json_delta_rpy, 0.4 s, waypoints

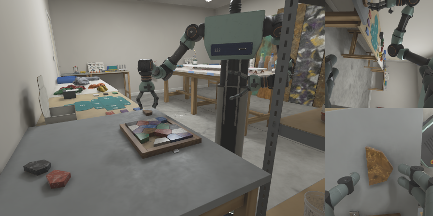R 419 -399 50, 0 0 -100, -77 64 0, 61, tips 0 -40 146, 12 38 147, -12 38 147. L 202 29 162, 0 -99 -15, -4 -15 99, 126, tips 0 75 145, 12 -74 147, -12 -74 147. Base. Camera 1301 170 328, -85 -46 -27, -47 88 -3

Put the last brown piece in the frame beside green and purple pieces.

{"right": {"position": {"x": -0.6, "y": -0.1, "z": -3.7}, "rotation": {"roll": 0.1, "pitch": 0.2, "yaw": 1.9}, "grip": 0.49, "thumb": {"thumb_x": 0.0, "thumb_y": -0.3, "thumb_z": 0.0}, "index": {"index_x": 0.0, "index_y": 0.3, "index_z": 0.0}, "middle": {"middle_x": 0.0, "middle_y": 0.6, "middle_z": 0.0}}, "left": {"position": {"x": 0.5, "y": 0.2, "z": -0.1}, "rotation": {"roll": 0.0, "pitch": 0.1, "yaw": 0.0}}, "base": {"forward": 0.1, "left": -0.1, "turn_left": 0.0}}
